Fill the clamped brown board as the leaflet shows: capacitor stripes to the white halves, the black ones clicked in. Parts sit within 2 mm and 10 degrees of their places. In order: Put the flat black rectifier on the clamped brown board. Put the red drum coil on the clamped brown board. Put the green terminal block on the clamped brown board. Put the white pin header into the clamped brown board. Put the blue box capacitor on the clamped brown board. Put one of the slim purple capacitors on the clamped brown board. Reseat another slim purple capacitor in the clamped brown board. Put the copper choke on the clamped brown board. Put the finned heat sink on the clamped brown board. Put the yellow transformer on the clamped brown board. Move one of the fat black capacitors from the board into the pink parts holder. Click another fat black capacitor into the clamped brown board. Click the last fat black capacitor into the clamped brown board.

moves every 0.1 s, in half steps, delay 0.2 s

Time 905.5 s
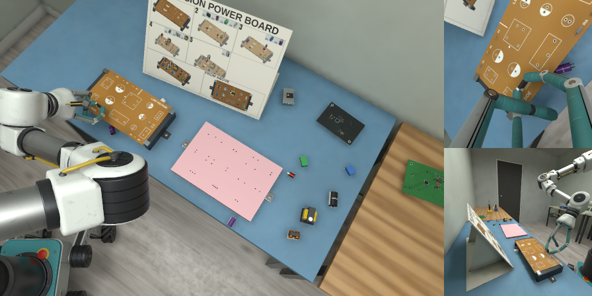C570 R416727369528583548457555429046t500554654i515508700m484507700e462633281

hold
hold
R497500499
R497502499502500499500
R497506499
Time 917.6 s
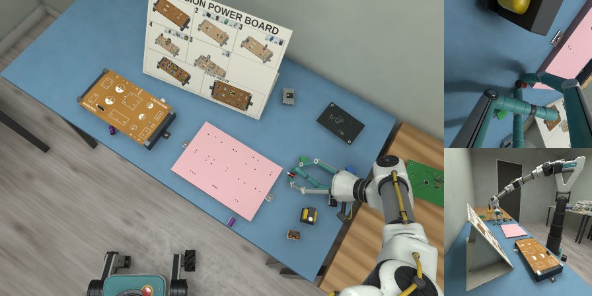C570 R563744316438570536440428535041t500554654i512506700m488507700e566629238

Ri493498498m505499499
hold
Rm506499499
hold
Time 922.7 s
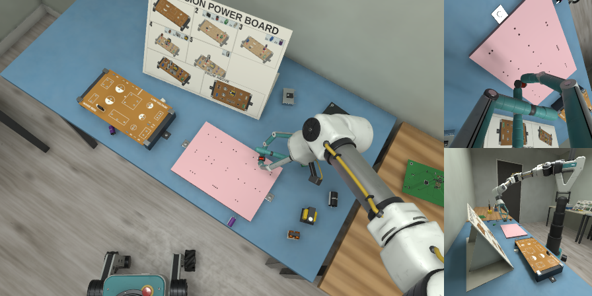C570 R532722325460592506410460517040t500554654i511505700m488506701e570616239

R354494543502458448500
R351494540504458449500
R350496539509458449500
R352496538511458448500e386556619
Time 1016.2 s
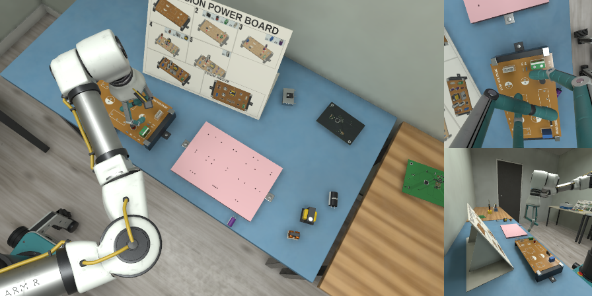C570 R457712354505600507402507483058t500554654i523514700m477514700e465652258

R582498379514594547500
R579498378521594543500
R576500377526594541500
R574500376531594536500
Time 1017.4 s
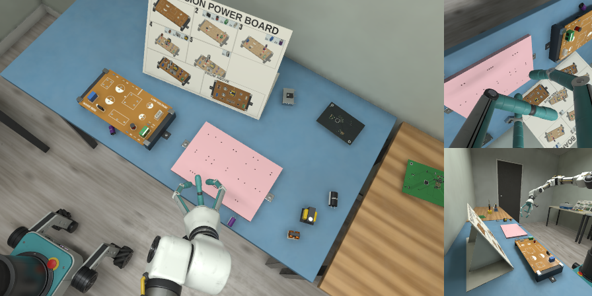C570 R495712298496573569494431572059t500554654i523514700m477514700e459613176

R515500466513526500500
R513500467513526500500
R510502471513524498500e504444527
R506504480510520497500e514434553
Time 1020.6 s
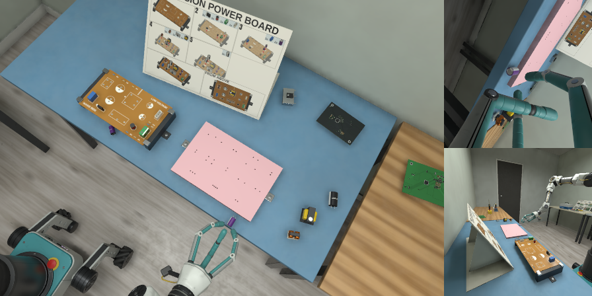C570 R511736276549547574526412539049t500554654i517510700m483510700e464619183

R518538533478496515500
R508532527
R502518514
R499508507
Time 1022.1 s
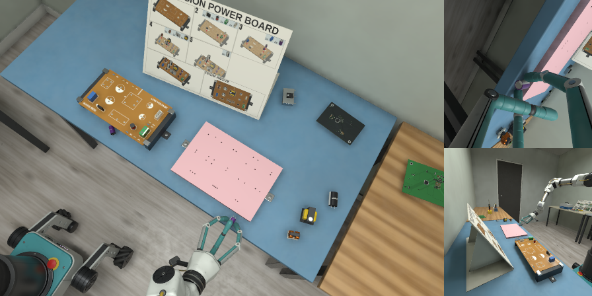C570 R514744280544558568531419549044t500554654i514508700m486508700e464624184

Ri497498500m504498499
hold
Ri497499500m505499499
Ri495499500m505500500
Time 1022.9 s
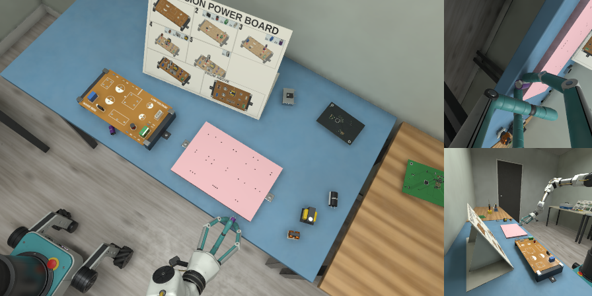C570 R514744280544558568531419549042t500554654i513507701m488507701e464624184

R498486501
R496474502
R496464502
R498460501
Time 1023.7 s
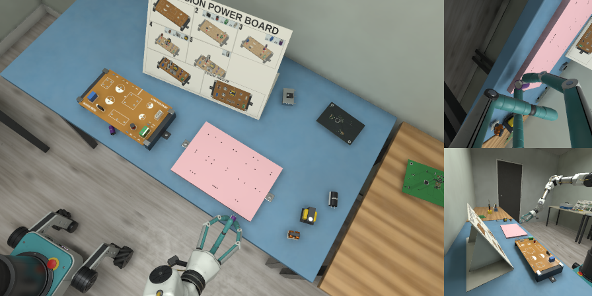C570 R514734280544558568531419549042t500554654i513507701m488507701e464614185

R496444502
hold
hold
hold
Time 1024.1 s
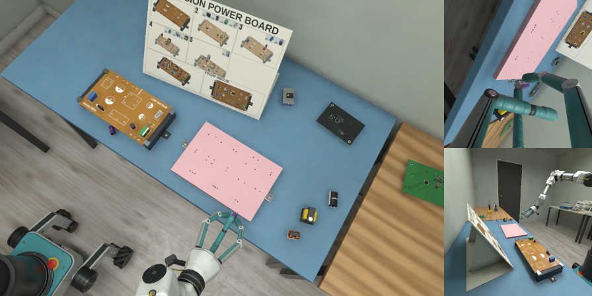C570 R513724281544558568531419549042t500554654i513507701m488507701e463604186

hold
B499498507
B498494521
B496489535
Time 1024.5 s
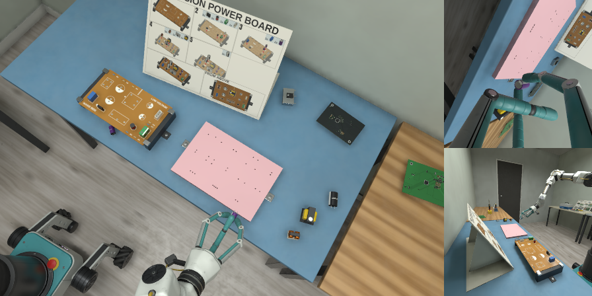C570 R513724282543558569531419550042t500554654i513507701m488507701e463604186

R502500499 B495484547
B494481558
B494478566
B494477571
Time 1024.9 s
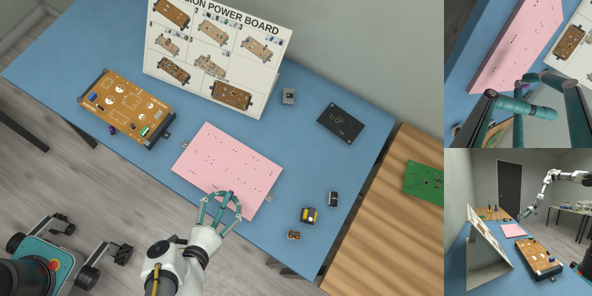C570 R511724302533558574524419553042t500554654i513507701m488507701e474604200

B494477573
B493478571
B494480566
B495482558
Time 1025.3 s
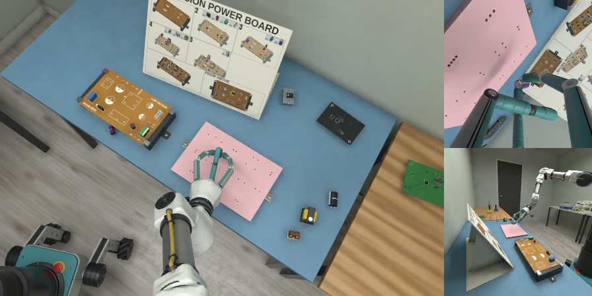C570 R503725332516558579512419557042t500554654i513507701m488507701e488604226

B495485547
B496489534
B498494520
hold
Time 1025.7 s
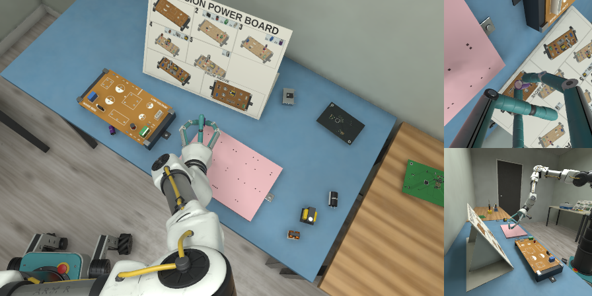C570 R493725352505559581503419558042t500554654i513507701m488507701e494604244

hold
hold
hold
hold
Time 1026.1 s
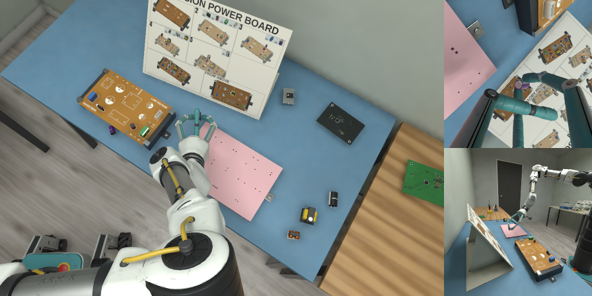C570 R491724353504558581502419558042t500554654i513507701m488507701e494604246

R487478511484468499500e492470511
R475460523467436496500
R471456527453416489500e496486497
R470468525450414484500
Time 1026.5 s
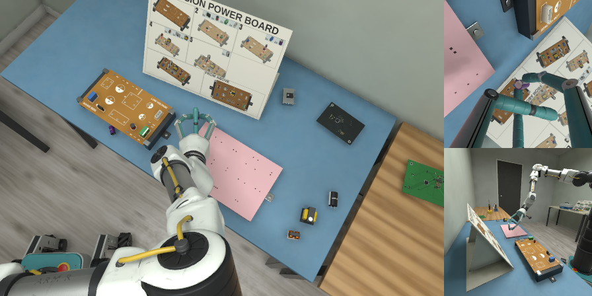C570 R488722355491564576492423564042t500554654i513507701m488507701e493599247

R476478520458426482500
R479484517469438482500e521602499
R478488515476448483500e519618502
R477490511479452484500
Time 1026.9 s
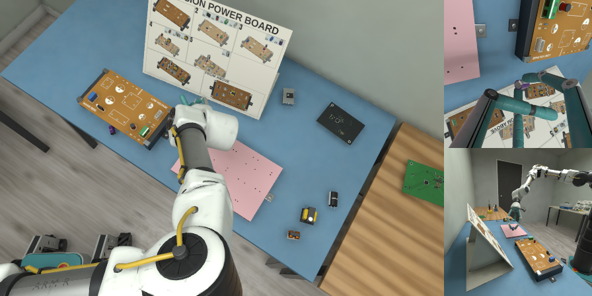C570 R482719358469583547454444568042t500554654i513507701m488507701e495607247

R479492512480452481500e501708511
R479494512480450476500e481724534
R474494515481448474500e461700567
R461494521481440469500e449650598
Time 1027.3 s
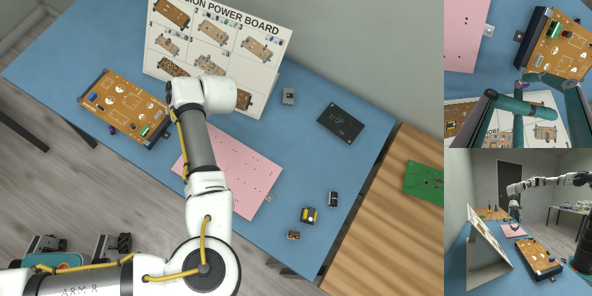C570 R479719359467591527429458557042t500554654i513507701m488507701e496637248

R451494523481426460500
R444492527484414452500e452552614
R441492526488408448500
R441492521496408446500
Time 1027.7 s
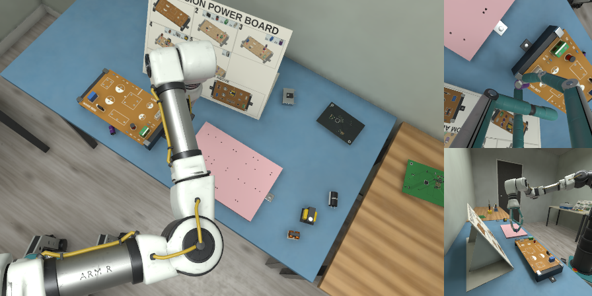C570 R473719362481598506405481525042t500554654i513507701m488507701e487658265

R444496518504408447500
R444498513513408447500
R445504511519406451500
R449508509525406455500
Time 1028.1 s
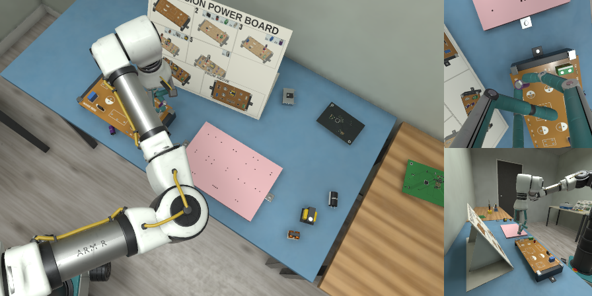C570 R465719366512599504406513470042t500554654i513507701m488507701e483661275

R452512507531408458500
R454518506538408464500e532486423
R456528506543408469500e539470406
R463536502536424478500
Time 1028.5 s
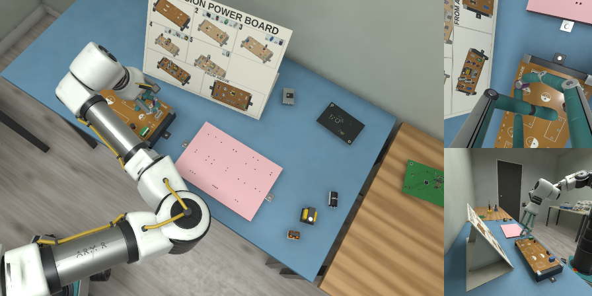C570 R458720370527590533442543430042t500554654i513507701m488507701e486660267

R476536500523452489500
R487530500
R496518500
hold
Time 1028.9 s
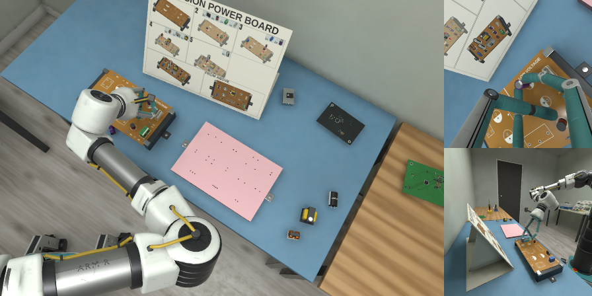C570 R453726372520581556473559424042t500554654i513507701m488507701e490657257

hold
hold
R496500500500502500500
R496502500500504500500
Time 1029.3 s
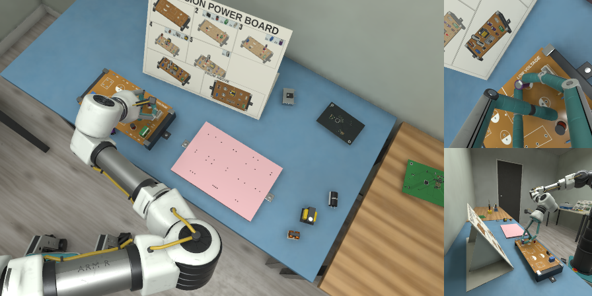C570 R453727372520580556473559424042t500554654i513507701m488507701e490657257

R496506500
R497508499
hold
R498502496499500498500
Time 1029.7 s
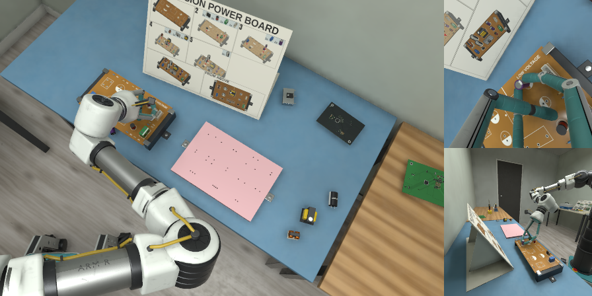C570 R453728372521581556472559425042t500554654i513507701m488507701e489658257

hold
hold
hold
R497502499
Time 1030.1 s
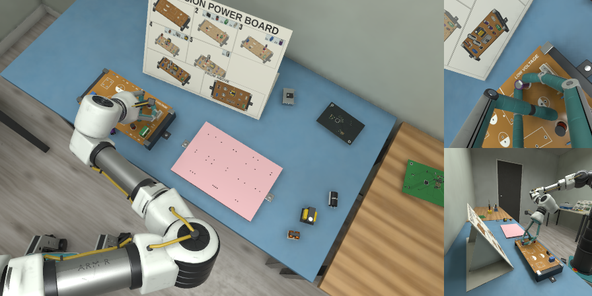C570 R453729372521581555472559424042t500554654i513507701m488507701e489659258

R497506499
hold
hold
hold
Ri503502499m497502499
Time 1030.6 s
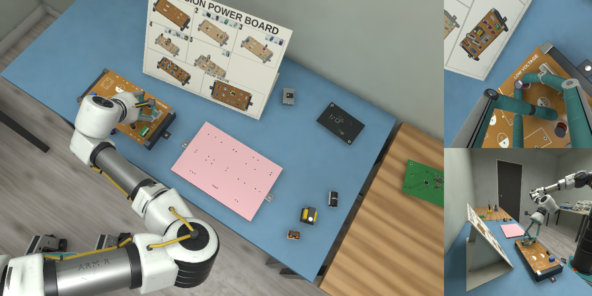C570 R453730372521581555472559424042t500554654i513507700m488507701e489659258

Ri502502499m498502499
Ri502502499m497502499
Ri503502501m497502501
hold
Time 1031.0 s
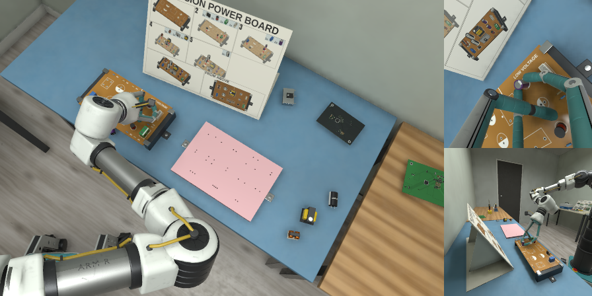C570 R453730372521581555472559424046t500554654i515508699m485509699e489659258

Ri502501500m498501500
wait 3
R499478498
R499458498
R499434498
R496426497
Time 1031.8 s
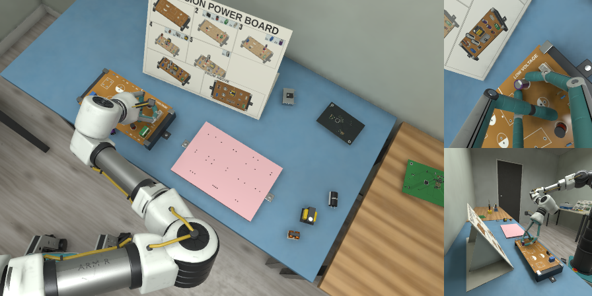C570 R453729372521581555472559424049t500554654i517510700m483510700e489658258

R497442499
hold
hold
hold
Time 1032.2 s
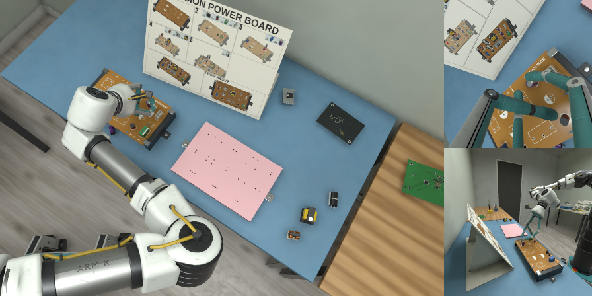C570 R453718372521581555472559424049t500554654i517510700m483510700e491654258

hold
B503504500
B509514500
B517527500
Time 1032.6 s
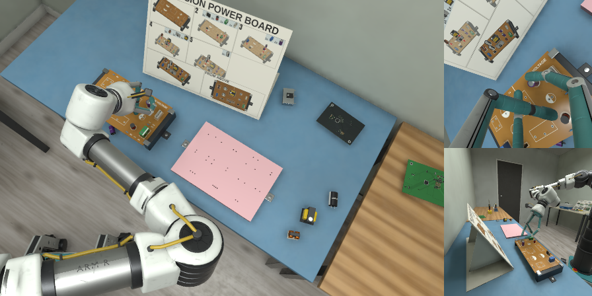C570 R453718372521581555472559424049t500554654i517510700m483510700e490654258

B524537500
B526540500
B523535500
B515523500
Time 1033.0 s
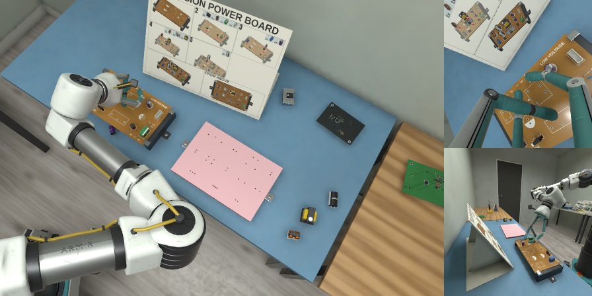C570 R438718381521581555472559424049t500554654i517510700m483510700e476655268

B506508500
hold
hold
hold
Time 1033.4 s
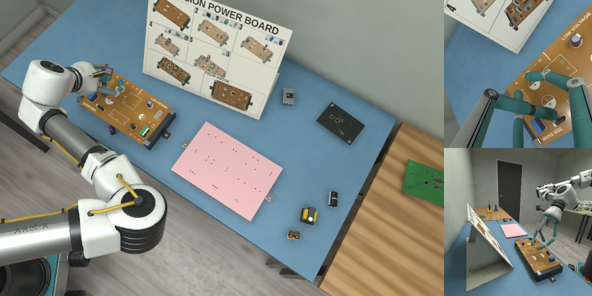C570 R431717385522580555473559424049t500554654i517510700m483510700e470653271

hold
R488492499500500500500
hold
hold
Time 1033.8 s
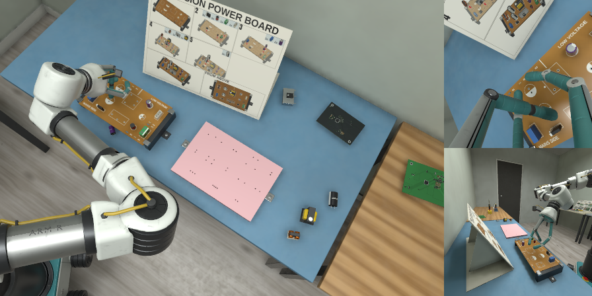C570 R433718385521581555472559424049t500554654i517510700m483510700e471654271

hold
hold
R497494493500502500500
R484474461502516499500
R467454423504530498500
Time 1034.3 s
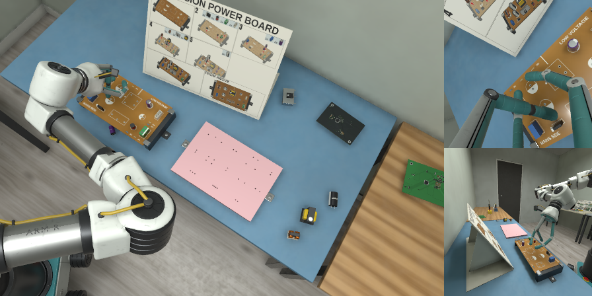C570 R432718385521581555472559424049t500554654i517510700m483510700e470654271

R454458391505544496500
R449480376506550495500
R452522381506550495500
R459556396505544496500
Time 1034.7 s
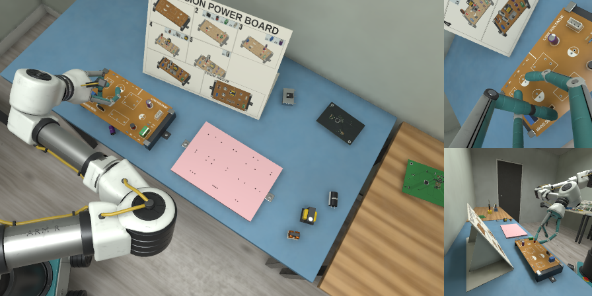C570 R428712372531579552459561432049t500554654i517510700m483510700e469656271

R469586422503534496500
R476600445501524497500
R483604464501516497500
R488600475501510497500
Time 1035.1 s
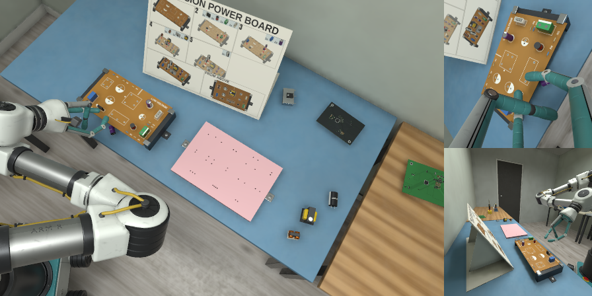C570 R422722354545577545446564445049t500554654i517510700m483510700e463671270

R493568486
R497534493
hold
hold
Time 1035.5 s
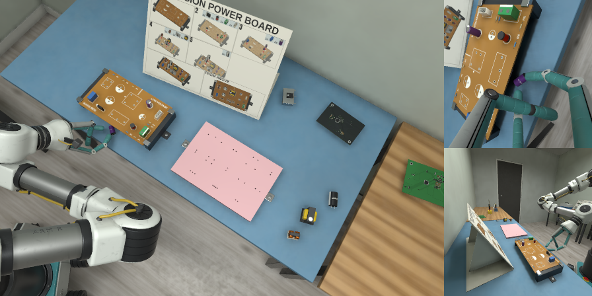C570 R421738350549576543443565449049t500554654i517510700m483510700e460677268

hold
Ri510506500m490506500
hold
Ri508505500
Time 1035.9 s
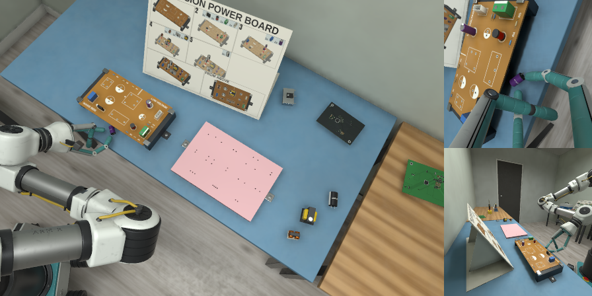C570 R421738350549576543443565449050t500554654i518510700m483510700e460677268

Rm497501500
R497498499500502500500
hold
hold
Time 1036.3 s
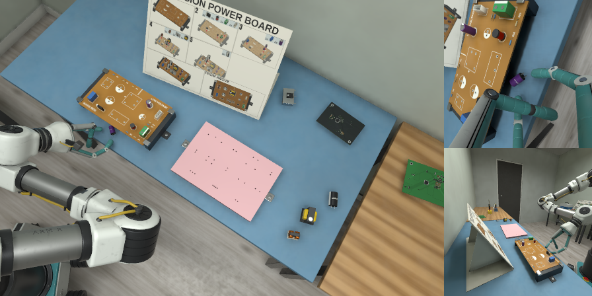C570 R421738350549576542443564449065t500554654i527516700m473515700e460677268

hold
R498496496
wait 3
R510504511500502500500
R518510520501504502500
R522510523
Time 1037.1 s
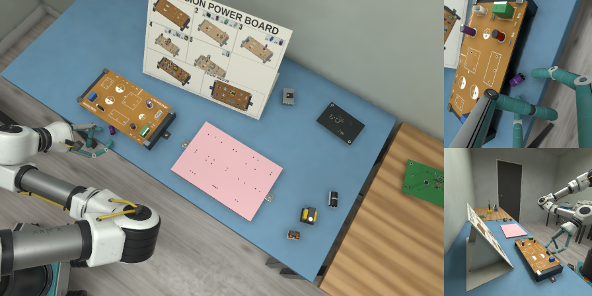C570 R421738350549577542443564449065t500554654i527516700m473515700e460678269

R517508516
R509502509
R504500503
hold
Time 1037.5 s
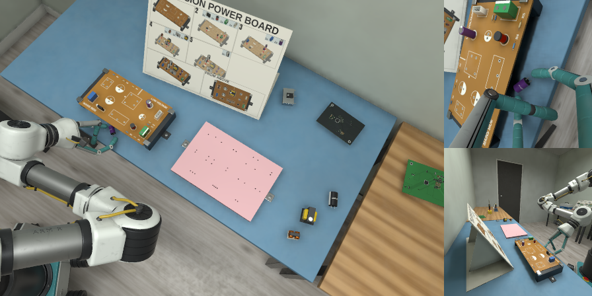C570 R425740354549577541441564450065t500554654i527516700m473515700e460676269

hold
Ri497498500m504499500
Ri498499501m503499501
Ri498499501
Rm503498500
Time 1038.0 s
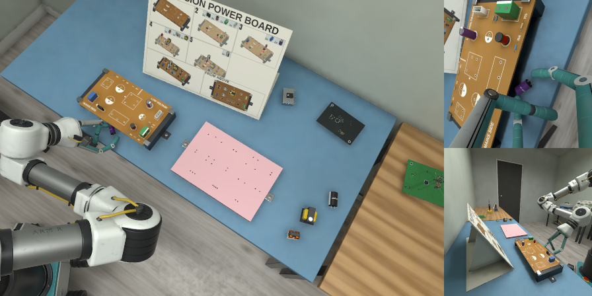C570 R425740354549577541441564450062t500554654i526515700m475515700e460676269

Rm505498499
Ri499500500m505497499
Rm504498499
Rm504498500
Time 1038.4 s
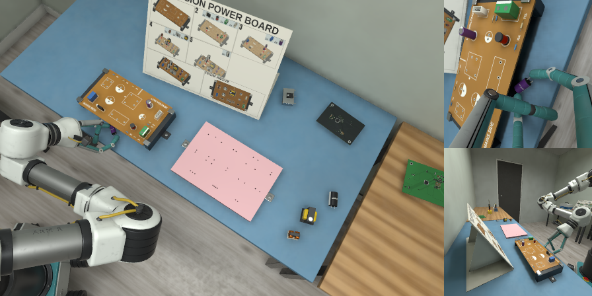C570 R425740354549577541441564450058t500554654i525514700m479512700e460676269

hold
hold
Ri495498499m504498500
hold
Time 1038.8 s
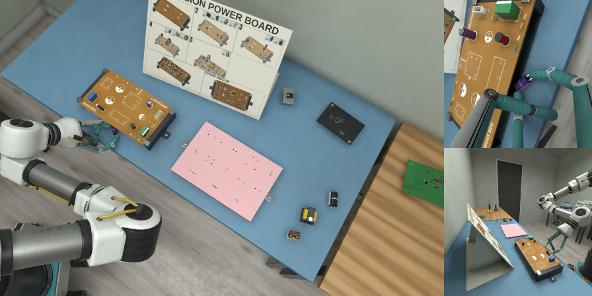C570 R425740354549577541441564450056t500554654i525514700m481511700e460676269

Ri496498500
hold
hold
hold
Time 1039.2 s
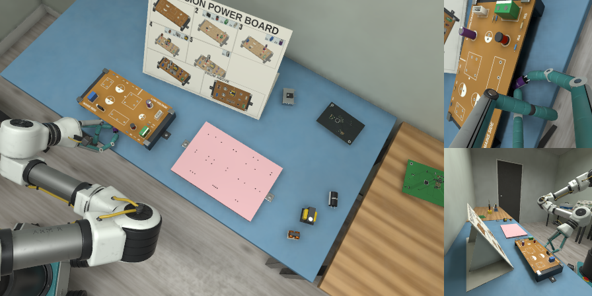C570 R425741354549577541441564450050t500554654i520512700m485509700e460676269

hold
Rm499500500
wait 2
R493494495
R486490489
R474488479
R469484473
R474466479
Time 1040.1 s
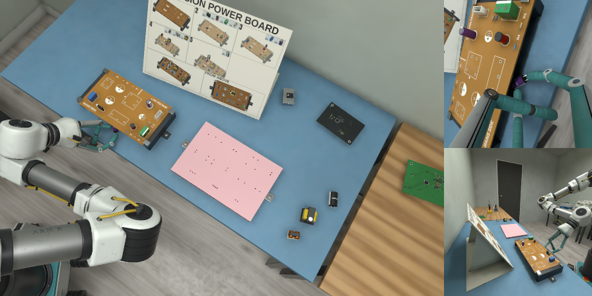C570 R424740353549577541441564450050t500554654i519512700m484509700e460677269

R485442487
R494426496
R499424498
R499446498
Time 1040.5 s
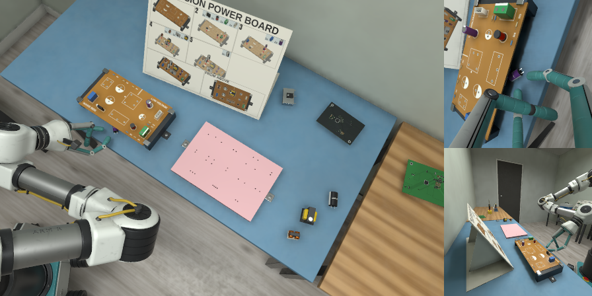C570 R420733350549577542441564451050t500554654i519512700m484509700e460677270

hold
hold
R497496499
hold
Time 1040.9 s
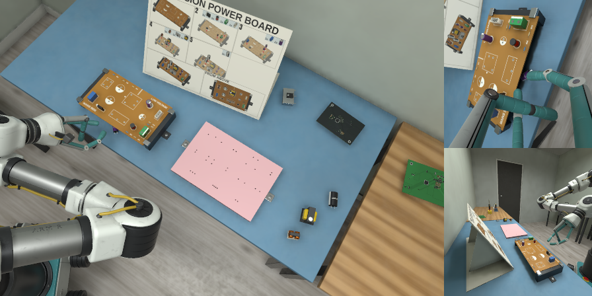C570 R420725350549577542441564450050t500554654i519512700m484509700e460675271

Ri496497499
hold
hold
hold
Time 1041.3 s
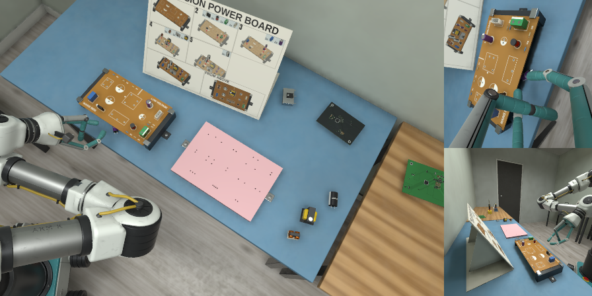C570 R420725350549577541441564450049t500554654i518510700m484509700e460676271

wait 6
Ri503502500m498502499
hold
Ri503502500m497502499
Ri504502500m496502500
Ri504502500m496502500
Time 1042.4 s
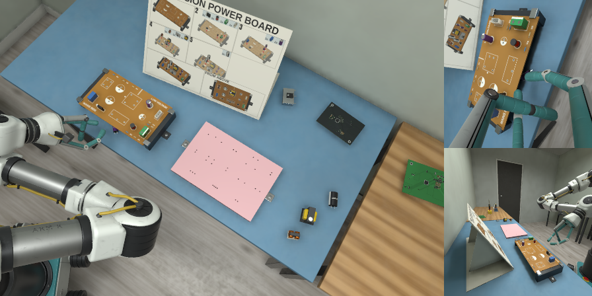C570 R420725350549577541441564450050t500554654i518510699m483510699e460676271

Ri504502500m495502500
Ri504503500m495503500
Ri504503500m495503500
Ri504503500m495503500
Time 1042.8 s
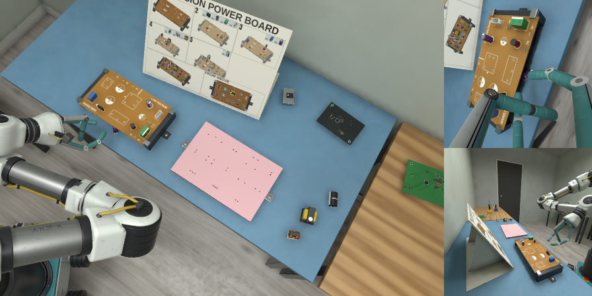C570 R420725350549577541441564450058t500554654i523513699m478513699e460676271

Ri504502500m496502500
hold
hold
hold
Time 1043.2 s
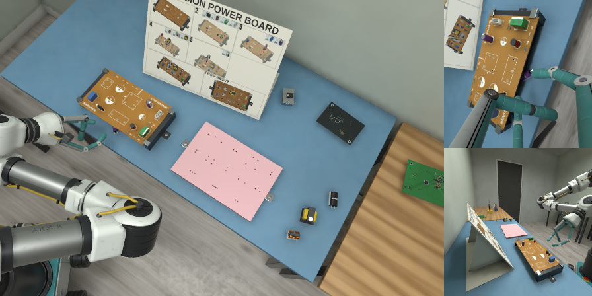C570 R420725350549577541441564450066t500554654i528516699m472516699e460676271

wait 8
R499514498
R500532500
R500544500
R500546500
R500548500
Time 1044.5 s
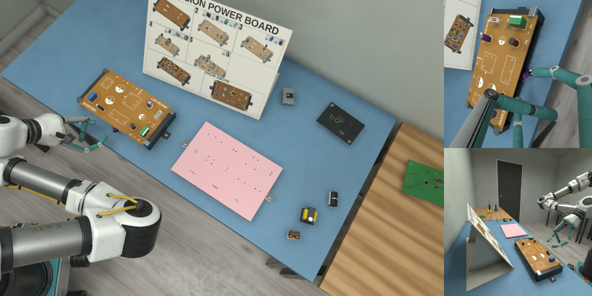C570 R420729350549577541441564450067t500554654i529516699m471516699e460676270

R500546500
R499530498
hold
hold
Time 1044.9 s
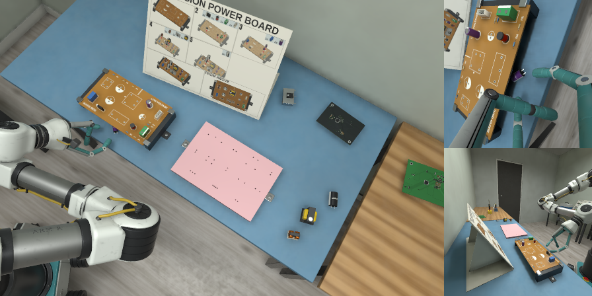C570 R421736350549577541441564450067t500554654i529516699m471516699e459678269

hold
R501498502499508498500
R500500504499514498500
R500500504499514498500
